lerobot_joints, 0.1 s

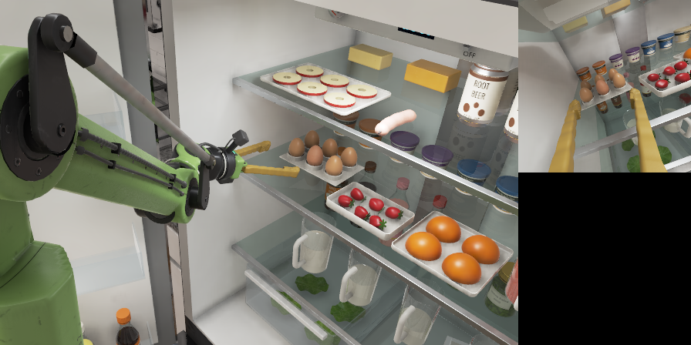R joints 9 7 131 -67 42 82, 712 -263 178, 64 -72 -27, -77 -62 -15, 96. Torso joints 333. Camera -198 -236 719, 84 2 -54, 5 -100 4
{"j1.pos": 8.9, "j2.pos": 6.6, "j3.pos": 131.0, "j4.pos": -67.3, "j5.pos": 41.9, "j6.pos": 82.2, "grip.pos": 100, "t1.pos": 332.9}

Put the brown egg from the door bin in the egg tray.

{"done": true}
